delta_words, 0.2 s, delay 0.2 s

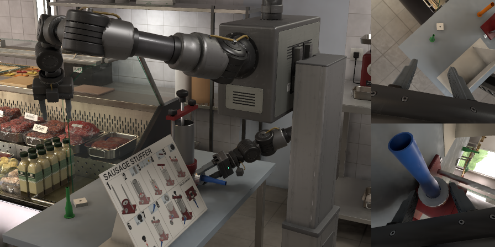R 61 787 1860, -88 44 -20, -28 -80 -53, 62. L -388 429 1495, -5 93 37, 99 0 14, 60. Base. Camera 842, 0 29 96, 100 0 0

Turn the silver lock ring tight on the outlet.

R left 2 up 1 near 2 tipaway 28 tipright 15 L near 1 B500500500
